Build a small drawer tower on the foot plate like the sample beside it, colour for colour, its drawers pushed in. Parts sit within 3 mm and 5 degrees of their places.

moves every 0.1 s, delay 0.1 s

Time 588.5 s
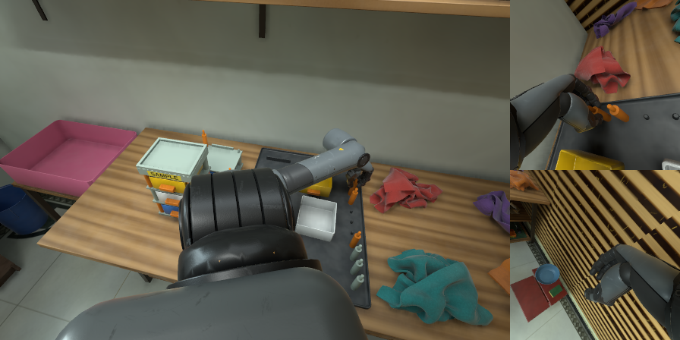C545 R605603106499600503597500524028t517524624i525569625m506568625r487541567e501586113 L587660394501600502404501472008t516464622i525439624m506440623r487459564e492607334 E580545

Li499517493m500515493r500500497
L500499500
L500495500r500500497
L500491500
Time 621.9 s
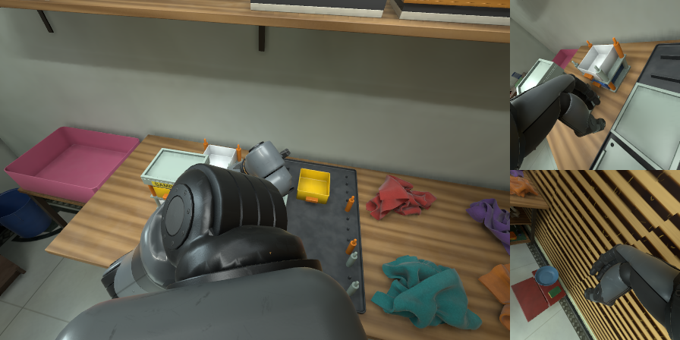C545 R605603106499600503597500524028t517524624i525569625m506568625r487541567e501586112 L491649372505600497578494438029t517476623i526431625m506431624r487459566e446607290 E580545

L492519455498481500500e481484489
R500500500 L492522456498482499500e482484491
L493526460498483499500e485485494
L494528467499485499500e490489496
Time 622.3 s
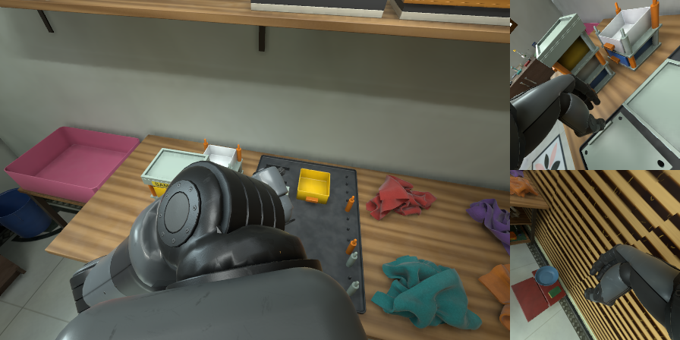C545 R605603106499600503597500524028t517524624i525569625m506568625r487541567e501586112 L488657353507600498592493462029t517476623i526431625m506431624r487459566e439601286 E580545

L496525479499489499500e495494501
L498520490499494500500e500500502
L499511497499497500500e502502501
hold
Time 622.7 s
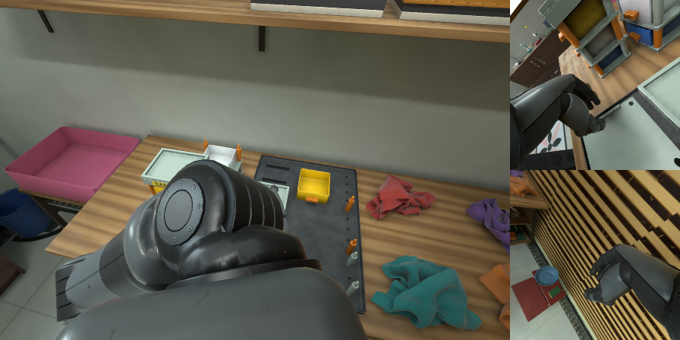C545 R605603106499600503597500524028t517524624i525569625m506568625r487541567e501586112 L487667345508600498597492476029t517476623i526431625m506431624r487459566e438600286 E580545

L500500500
hold
hold
hold
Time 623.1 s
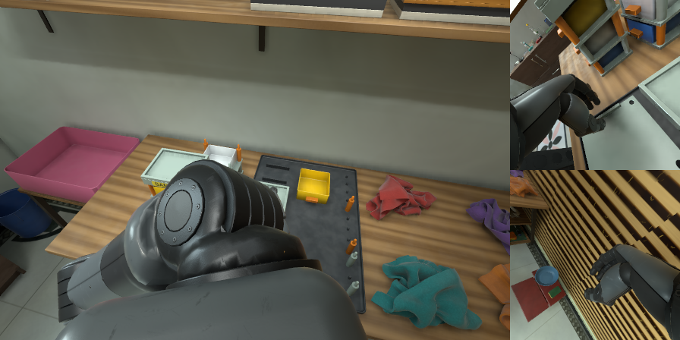C545 R605603106499600503597500524028t517524624i525569625m506568625r487541567e501586113 L486667345508600498597491476029t517476623i526431625m506431624r487459566e438600286 E580545

L500508500t500496500i500505500m500504500
L499516499499500500500
L499518499i500505500m500504500
L500515499t500497500i499505500m500504500
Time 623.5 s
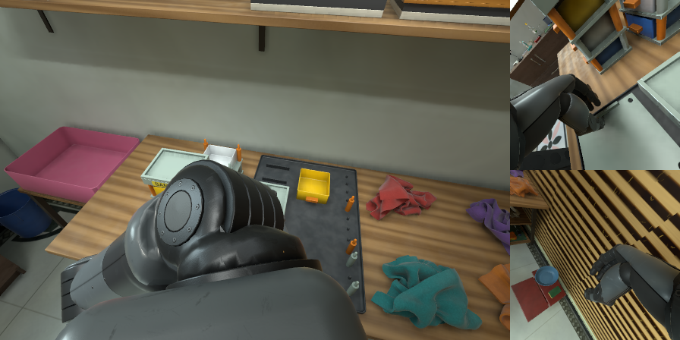C545 R605603106499600503597500524028t517524624i525569625m506568625r487541567e501586112 L486673345508600497597491476021t517473623i525435625m506434624r487459566e439601286 E580545

L500509500t500497500i500505500m500504500
L500505500t500497500i499505500m500504500
Lt500497500i499506500m500504500
Lt500496500i499506500m500504500
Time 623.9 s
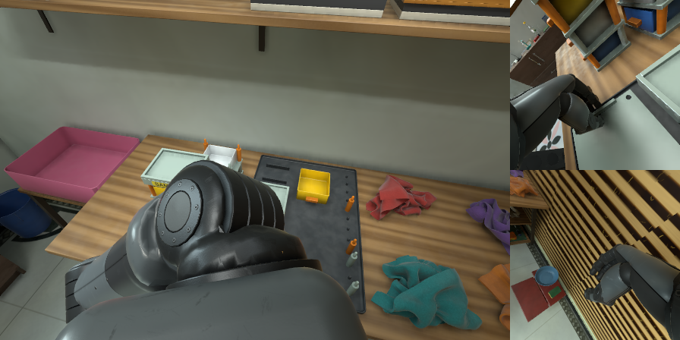C545 R605603106499600503597500524028t517524624i525569625m506568625r487541567e501586113 L486675345508600497597491476013t517470623i525441625m506439624r487459566e439602286 E580545

Li499506499m500504500
Lt500495500i500501499m500504500
Lt500495500m500505500
Lt500494500m500505500
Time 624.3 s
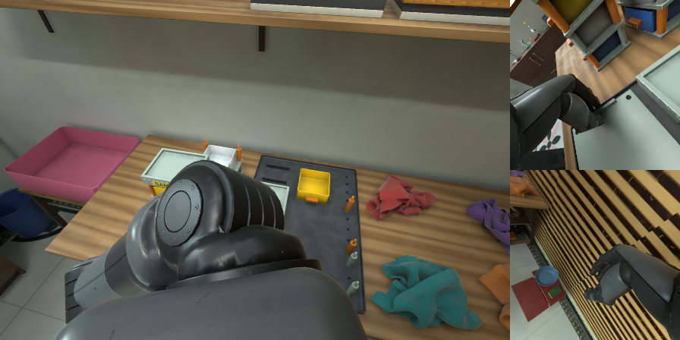C545 R605603106499600503597500524028t517524624i525569625m506568625r487541567e501586113 L486675345509600497597491476008t517468624i524443625m506443625r487459566e439601286 E580545

Lt500494500m500499500
Lt500493499m500499499
Lt500492499
Lt501492497i500502499m500505498
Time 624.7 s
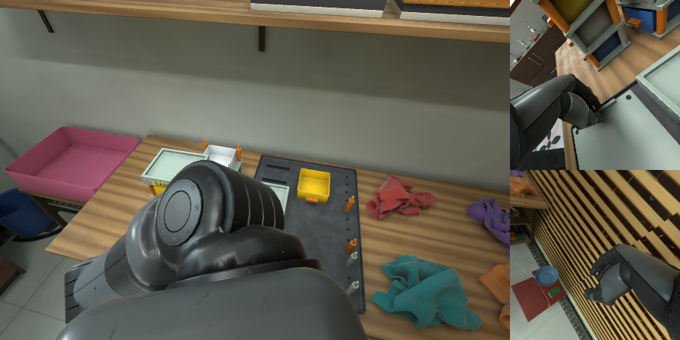C545 R605603106499600503597500524028t517524624i525569625m506568625r487541567e501586113 L486675345509600497597491476004t516463624i524442625m506442625r487459566e439601286 E580545

Lt503481493i499509497m500511496r500500498
Lt504470486i499515494m500516492r500500497
Lt505467483i499517493m500517491
Lr500500497
Lm500517491r500500497
hold
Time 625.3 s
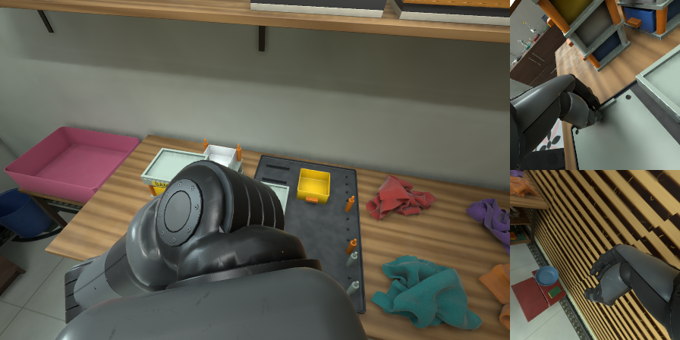C545 R605603106499600503597500524028t517524624i525569625m506568625r487541567e501586113 L486675345509600497597491476000t516461623i524444624m506444625r487459563e439601286 E580545

Lr500500497
hold
hold
L500490500500501500500r500499497
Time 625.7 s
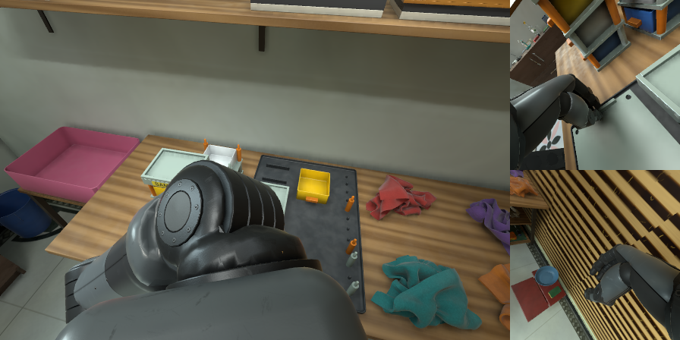C545 R605603106499600503597500524028t517524624i525569625m506568625r487541567e501586113 L486675345508600497597491476000t516460623i524444624m506444625r487459560e439601286 E580545

L500477501500503500500e492491502
L500464504500507500500e488486505
L501458508500510500500e487484507
L502456515500513500500t505469484r500499499e488484512
